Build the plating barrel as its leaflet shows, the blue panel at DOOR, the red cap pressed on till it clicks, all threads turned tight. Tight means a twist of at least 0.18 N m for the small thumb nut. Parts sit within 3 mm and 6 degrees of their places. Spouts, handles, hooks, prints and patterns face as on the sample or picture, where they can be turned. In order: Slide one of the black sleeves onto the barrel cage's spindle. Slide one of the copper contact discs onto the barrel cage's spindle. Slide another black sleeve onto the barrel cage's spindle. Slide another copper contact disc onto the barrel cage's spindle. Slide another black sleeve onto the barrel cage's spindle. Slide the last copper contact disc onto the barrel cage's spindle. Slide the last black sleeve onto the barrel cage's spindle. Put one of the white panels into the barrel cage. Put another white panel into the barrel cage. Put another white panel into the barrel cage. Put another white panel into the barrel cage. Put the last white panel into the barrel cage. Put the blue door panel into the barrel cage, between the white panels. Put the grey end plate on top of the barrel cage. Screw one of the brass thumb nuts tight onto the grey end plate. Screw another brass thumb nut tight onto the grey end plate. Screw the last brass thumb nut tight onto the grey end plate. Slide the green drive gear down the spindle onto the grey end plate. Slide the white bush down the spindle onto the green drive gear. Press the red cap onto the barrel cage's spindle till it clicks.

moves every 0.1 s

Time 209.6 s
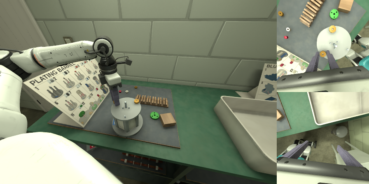C538 R615554246500600500584500446128e604491172 L471587336500600500557500418034e399530317 E532538

L500500500499451500500
L500500500500449500500e500495499
L500500500500449500500
L500500500500449500500
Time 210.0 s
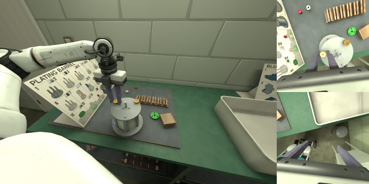C538 R615554246500600500584500446128e604491172 L471587337500600500598500480034e399529317 E532538

L500500500500448500500
L500500500500449500500
L500500500500449500500
L500500500500449500500e499497499
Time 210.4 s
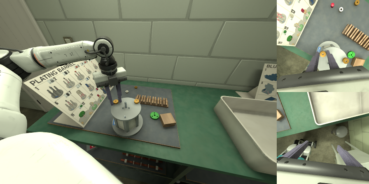C538 R615554246500600500584500446128e604491172 L471587337500600500583500556034e399530317 E532538

L500500500500449500500
L500500500500449500500
L500500500500449500500
L500500500500449500500e499497499
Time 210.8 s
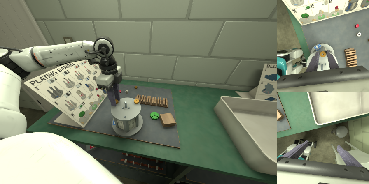C538 R615554246500600500584500446128e604491172 L471587337500600500520500598034e399529317 E532538

L500500500500449500500
L501500500500449500500
L500500500500449500500
L500500500500449500500
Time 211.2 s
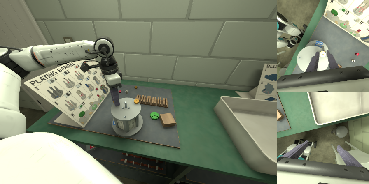C538 R615554246500600500584500446128e604491172 L471587337500600500445500583034e399529317 E532538

L500500500500448500500e499498499
L500500500500448500500
L500499500500449500500
L500500500500449500500e499498499
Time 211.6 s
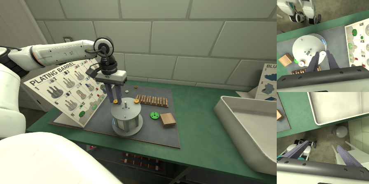C538 R615554246500600500584500446128e604491172 L471587337500600500402500519034e399528317 E532538

L500501500500449500500
L500500500500453500500
L500500500500471500500
L500500500500490500500
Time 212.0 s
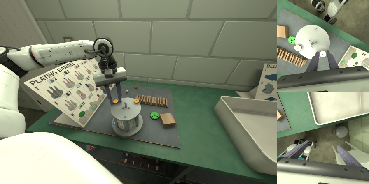C538 R615554246500600500584500446128e604491172 L471587337500600500410500457034e399528316 E532538

hold
L500500500500500500466
hold
hold
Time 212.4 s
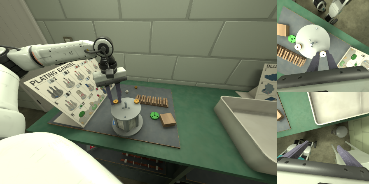C538 R615554246500600500584500446128e604491172 L471587337500600500411500455026e399528316 E532538

hold
L500500500500504500500
L500500500500522500500
L500500500500541500500e500499500
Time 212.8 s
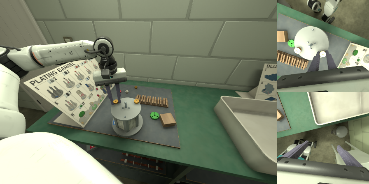C538 R615554246500600500584500446128e604491172 L471587336500600500403500477026e399528316 E532538

L500500500501550500500
L500500500501551500500
L500500500500551500500
L500500500500551500500e500499500
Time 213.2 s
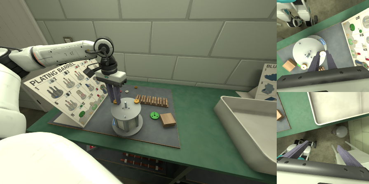C538 R615554246500600500584500446128e604491172 L471587336500600499415500552026e399529317 E532538

L500500500501551500500
L500500500500551500500
L500500500500552499500
L500500500500552499500e499500499
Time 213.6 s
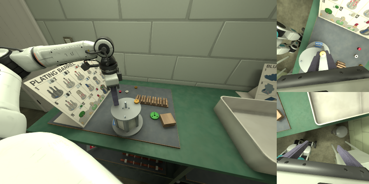C538 R615555246500600500584500446128e604491172 L471587336500600500477500597026e399529317 E532538

L500500500500551499500
L500500500500551499500
L500500500500551499500
L500500500500551499500
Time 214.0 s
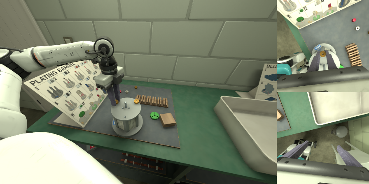C538 R615554246500600500584500446128e604491172 L471587336500600500553500585026e399529317 E532538

L500500500500551499500e500499499
L500500500500551499500
L500500500500551499500
L500500500500551500500
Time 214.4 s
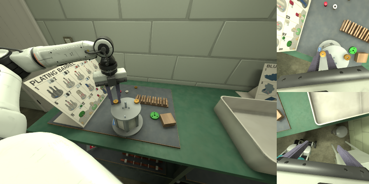C538 R615554246500600500584500446128e604491172 L471587336500600500597500523026e399529317 E532538

L500500500499551500500
L500500500499551500500e500499500
L500500500500552500500
L500500500499552500500
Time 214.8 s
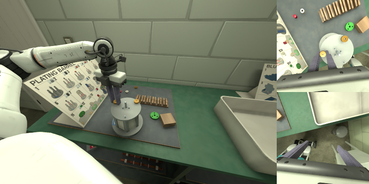C538 R615554246500600500584500446128e604491172 L471587336500600500585500447026e399530317 E532538

L500500500499551500500
L500500500500547500500
L500500500500529500500
L500500500499510500500
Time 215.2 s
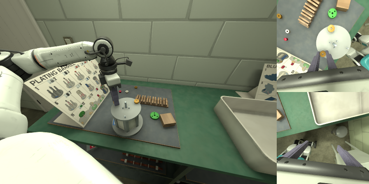C538 R615554246500600500584500446128e604491172 L471587336500600500545500411026e399531317 E532538

hold
hold
L500500500500500500510
L500500500500500500508
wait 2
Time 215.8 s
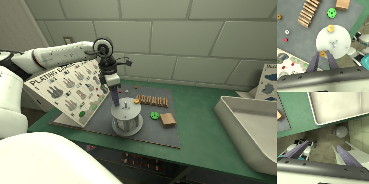C538 R615554246500600500584500446128e604491172 L471587336500600500544500410034e399531317 E532538

hold
hold
L500500500500496500500e500495499
L500500500500478500500
L500499500500459500500
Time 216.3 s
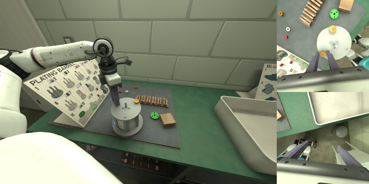C538 R615554246500600500584500446128e604491172 L471587336500600500557500418034e399530317 E532538

L500500500499451500500
L500500500499449500500
L500500500500449500500
L500500500500449500500e500496499
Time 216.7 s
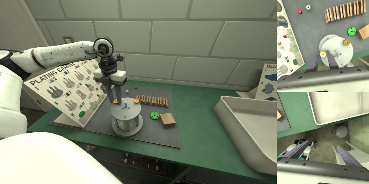C538 R615554246500600500584500446128e604491172 L471587336500600500598500480034e399530317 E532538

L500500500500449500500
L500500500500449500500
L500500500500449500500
L500500500500449500500
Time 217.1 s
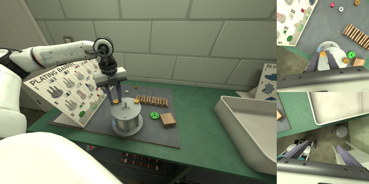C538 R615554246500600500584500446128e604491172 L471587336500600500588500547034e399529317 E532538

L500500500500449500500e499497499
L500500500500449500500
L500500500500449500500
L500501500500449500500
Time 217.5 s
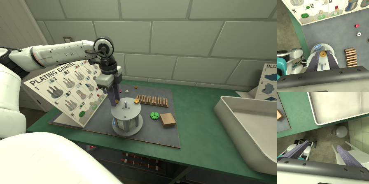C538 R615554246500600500584500446128e604491172 L471587337500600500520500598034e399529317 E532538

L500500500500449500500
L500500500500448500500e499497499
L500500500500448500500
L501500500500449500500
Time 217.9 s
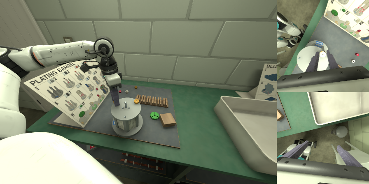C538 R615554246500600500584500446128e604491172 L471587337500600500453500588034e399528317 E532538

L500500500500449500500
L500500500500449500500e498496498
L500500500500449500500
L500499500500449500500
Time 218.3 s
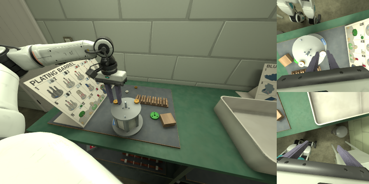C538 R615554246500600500584500446128e604491172 L471587337500600500402500519034e399527316 E532538

L500500500500449500500
L500500500500453500500
L500500500500471500500
L500500500500490501500
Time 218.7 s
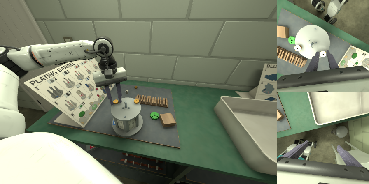C538 R615554246500600500584500446128e604491172 L471587337501600500410500457034e399528316 E532538

hold
L500500500500500500467
hold
hold
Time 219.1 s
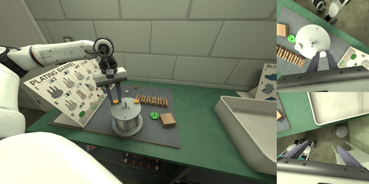C538 R615554246500600500584500446128e604491172 L471587336500600500410500456026e399528316 E532538

L500500500
hold
hold
L500500500500520500500
L500500500500541500500e498499499
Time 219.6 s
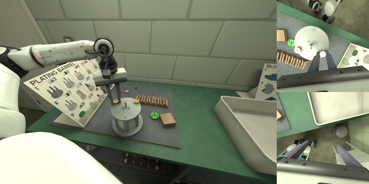C538 R615554246500600500584500446128e604491172 L471587336500600500403500476026e399528316 E532538

L500501500500547500500
L500501500500547500500
L500501500500548500500
L500501500500548499500
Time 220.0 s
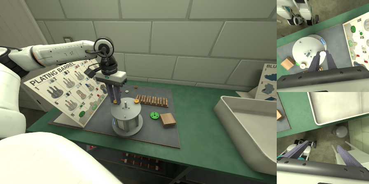C538 R615554246500600500584500446128e604491172 L471587337500600500412500547026e399528317 E532538

L500502500500548499500e499500499
L500502500500548500500
L500502500500547500500
L500502500500547499500
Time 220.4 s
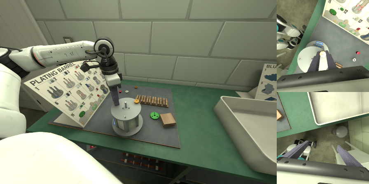C538 R615555246500600500584500446128e604491172 L471587337500600500457500590026e399529317 E532538

L500503500500548499500
L500503500500548500500e499499499
L500503500500547500500
L500503500500547500500
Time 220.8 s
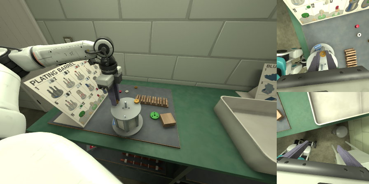C538 R615554246500600500584500446128e604491172 L471587337500600500528500596026e399528317 E532538

L500504500500548500500
L500504500500546500500
L500504500500534500500
L500504500500522500500
